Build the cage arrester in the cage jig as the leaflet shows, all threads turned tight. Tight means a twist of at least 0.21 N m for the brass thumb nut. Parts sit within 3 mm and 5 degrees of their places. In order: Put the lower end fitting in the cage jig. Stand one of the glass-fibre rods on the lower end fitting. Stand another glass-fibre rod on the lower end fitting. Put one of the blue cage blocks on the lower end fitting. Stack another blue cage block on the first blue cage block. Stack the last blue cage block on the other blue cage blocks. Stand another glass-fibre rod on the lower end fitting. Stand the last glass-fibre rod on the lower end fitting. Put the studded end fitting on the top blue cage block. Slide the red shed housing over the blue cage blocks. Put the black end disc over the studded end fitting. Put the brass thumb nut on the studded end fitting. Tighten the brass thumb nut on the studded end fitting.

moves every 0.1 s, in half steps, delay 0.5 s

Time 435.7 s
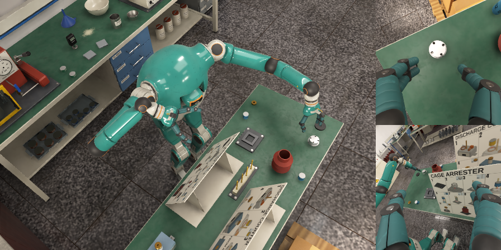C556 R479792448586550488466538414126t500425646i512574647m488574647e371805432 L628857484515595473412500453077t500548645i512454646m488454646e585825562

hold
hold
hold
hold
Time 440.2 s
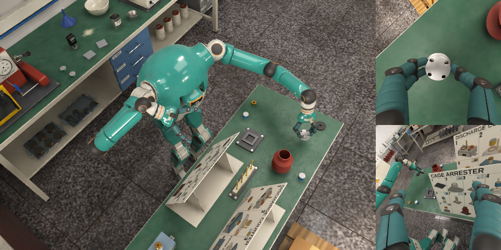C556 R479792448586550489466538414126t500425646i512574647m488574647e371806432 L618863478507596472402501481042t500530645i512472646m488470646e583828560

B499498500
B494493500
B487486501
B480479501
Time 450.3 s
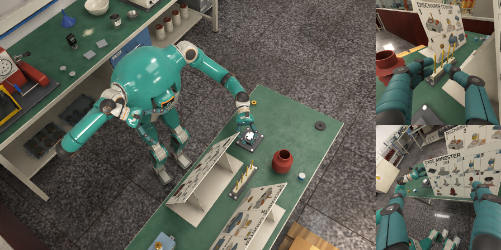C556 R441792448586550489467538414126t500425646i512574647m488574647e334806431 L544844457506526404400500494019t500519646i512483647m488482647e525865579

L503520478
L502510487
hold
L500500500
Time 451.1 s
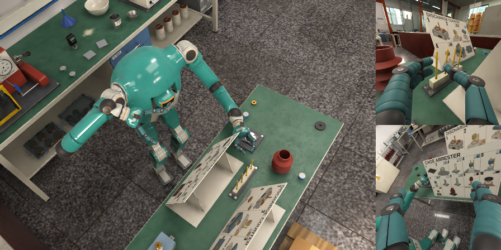C556 R441792448586550489467538414126t500425646i512574647m488574647e334806431 L544856450520500402402500480020t500519645i512482647m488482647e508877576

L508502479
L516502457
L516502450
L514502453
L512502462
L508500471501500498500
L503500485
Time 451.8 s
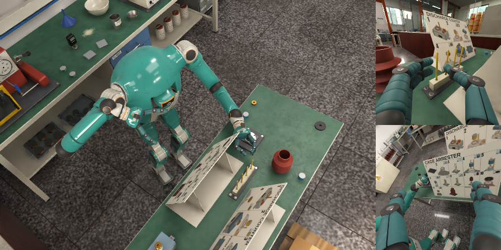C556 R441792449586550489467538414126t500425646i512574647m488574647e334806431 L545856447520500402402500480020t500519645i512482647m488482647e508877574

L501500496500500500500
hold
Lt500496500i500505500m500504500
Lt500495500m500505500
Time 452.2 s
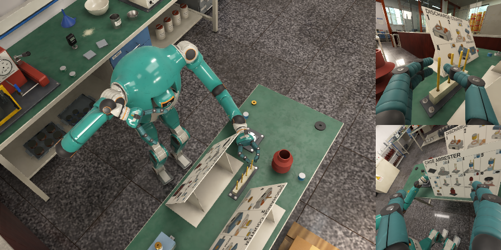C556 R441792448586550489467538414126t500425646i512574647m488574647e334806431 L548856438520500402402500480020t500519645i512482647m488482647e512874565

Lt500495500i500505500m500505500
Lt500495500i500506500m500505500
Lt500495500i500506500m500505500
Lt500495500i500506500m500505500
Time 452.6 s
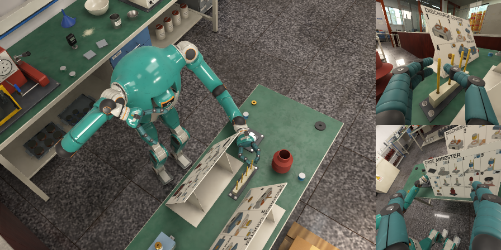C556 R441792448586550489467538414126t500425646i512574647m488574647e334806431 L548856436520500402402500480020t500519645i512482647m488482647e512873564

Lt500495500i500506500m500506500
Lt500500499i500501500m500506500
Lt500497498i500503498m500502499
Lt500494497i500505497m500503498
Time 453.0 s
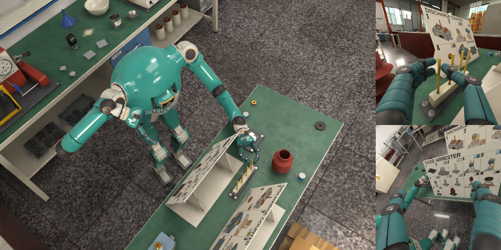C556 R441792448586550489467538414126t500425646i512574647m488574647e334806431 L548856436520500402402500480008t500513645i512488647m488488647e512873564

Li500504498m500502498
hold
hold
L500478500
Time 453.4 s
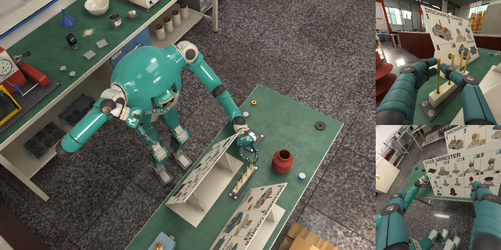C556 R441792448586550489467538414126t500425646i512574647m488574647e334806431 L548856436520500402402500480003t500512646i512491648m488492648e512873564

L500456500
L500448503
L501452513
L501464540500498500500
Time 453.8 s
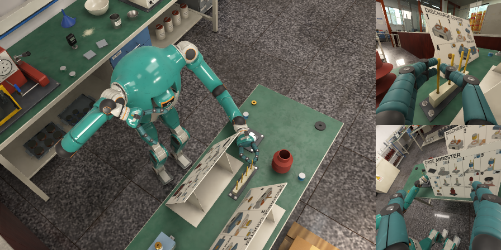C556 R441792448586550489467538414126t500425646i512574647m488574647e334806431 L548856436520500402402500480002t500510645i512491647m488491647e512873564

L502478573
L500488593500498500500e490518576
L500490600i500505498m500504498e490516583
L501490599499498502500e492508587
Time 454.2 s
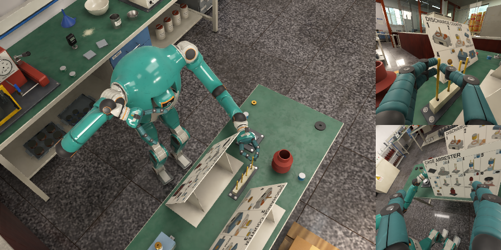C556 R441792448586550489467538414126t500425646i512574647m488574647e334806431 L548849437520500402402500480002t500510645i512491647m488491647e512873562

L502490597
L501490592498498499500
L502496580500498500500
L504500567500498500500
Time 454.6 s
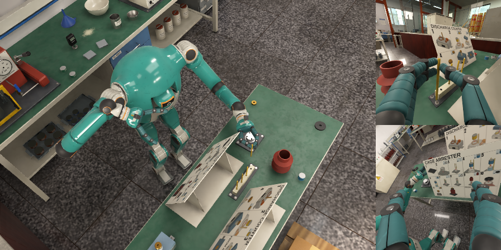C556 R441792448586550489467538414126t500425646i512574647m488574647e334806431 L548843454522500402402500478002t500510645i512491647m488491647e511875572

L504504550500498500500
L508512520
L508516496
L505510489
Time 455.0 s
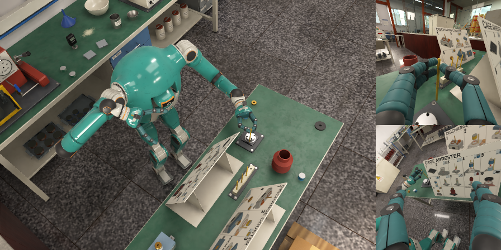C556 R441792448586550489467538414126t500425646i512574647m488574647e334806431 L548841474523500403403500477002t500510645i512491647m488491646e509876591

hold
hold
hold
hold
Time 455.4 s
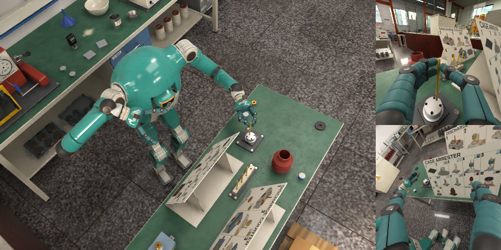C556 R441792448586550489467538414126t500425646i512574647m488574647e334806431 L550843483524500403403500476002t500510645i512491647m488491646e508874603

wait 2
L501500498
L503502495
L506504492
L507504493
L506502495
L507502493
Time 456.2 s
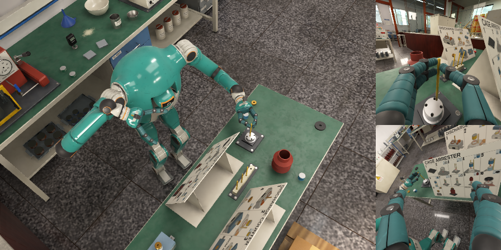C556 R441792448586550489467538414126t500425646i512574647m488574647e334806431 L550843481524500403403500476002t500510645i512491647m488491646e509874602

L505504493
L502506497
L500508500
L499508502
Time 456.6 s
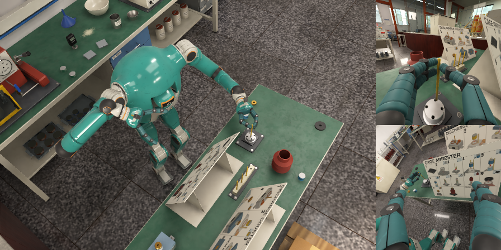C556 R441792448586550489467538414126t500425646i512574647m488574647e334806431 L551844480524500403403500476002t500510645i512491647m488491646e509873601

L500506500
L500504500
L500504500
L500504500
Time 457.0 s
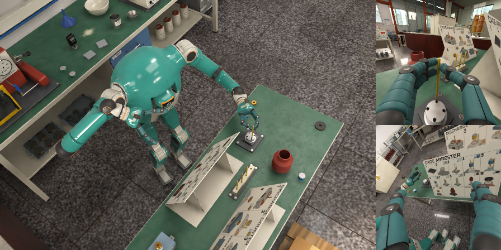C556 R441792448586550489467538414126t500425646i512574647m488574647e334806431 L552845479524500403403500476002t500510645i512491647m488491646e510873600

L500504500
L500504500
L500504500
L500504500
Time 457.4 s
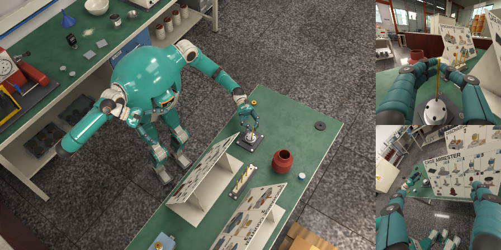C556 R441792448586550489467538414126t500425646i512574647m488574647e334806431 L552846479524500403403500476002t500510645i512491647m488491646e510873601

L500506500
L500508500
L500510500
L500510500
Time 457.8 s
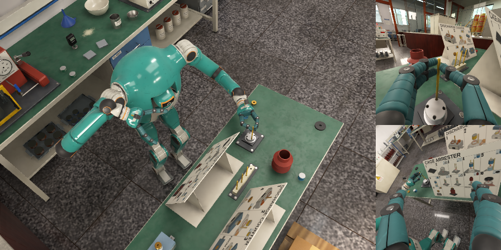C556 R441792448586550489467538414126t500425646i512574647m488574647e334806431 L552847479524500403403500476002t500510645i512491647m488491646e510873601

L499510502
L499510502
L500508500
hold
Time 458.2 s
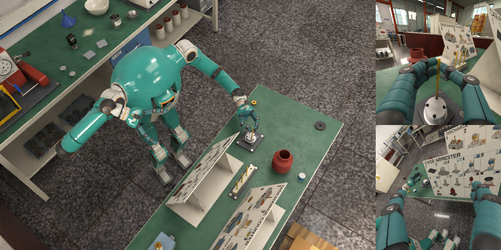C556 R441792448586550489467538414126t500425646i512574647m488574647e334806431 L552848479524500403403500476002t500510645i512491647m488491646e510873601

L500502500
hold
L500500500
hold
